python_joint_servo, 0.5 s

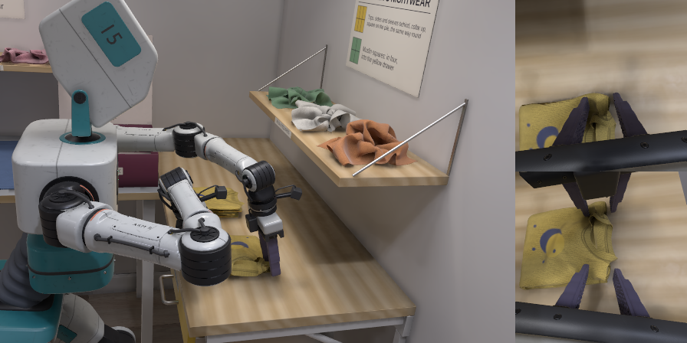R joints 95 43 -88 140 -110 90 -70, 385 -122 826, 44 6 -90, -19 -97 -16, 46. L joints 98 -16 -93 54 -95 88 -106, 524 -126 823, 24 5 -97, 7 -100 -4, 46. Torso joints 208. Base. Camera 143 -1171 1504, 27 89 -36, 96 -26 9
right.servo_j([1.653, 0.748, -1.539, 2.444, -1.923, 1.575, -1.218])
right.gripper.move(0.046)
left.servo_j([1.703, -0.282, -1.624, 0.938, -1.660, 1.539, -1.857])
left.gripper.move(0.046)
torso.move(0.208)
base.move(0.000, 0.000, 0.000)

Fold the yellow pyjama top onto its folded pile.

right.servo_j([1.644, 0.748, -1.548, 2.445, -1.938, 1.571, -1.215])
left.servo_j([1.697, -0.282, -1.628, 0.938, -1.662, 1.534, -1.857])
